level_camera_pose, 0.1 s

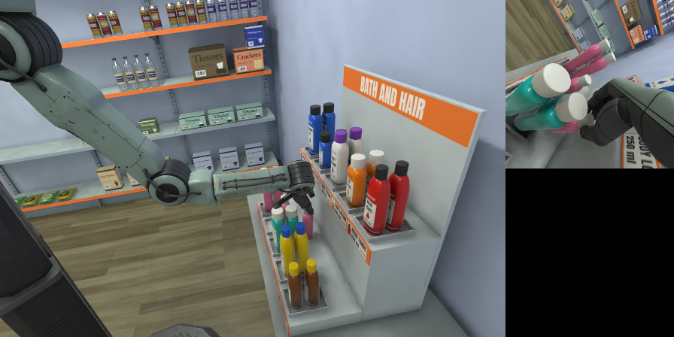R 123 612 741, 37 93 8, -21 0 98, 22, tips 19 34 148, 30 76 150, 8 74 150, -14 49 79. Base. Camera 748, -6 50 86, 99 12 0
R531653435537593508479500598022t500500500i500500500m500500500r500500500 B500500500

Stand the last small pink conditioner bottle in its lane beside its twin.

R531653435537593507479500598006t503525492i499487496m499489495r500500496
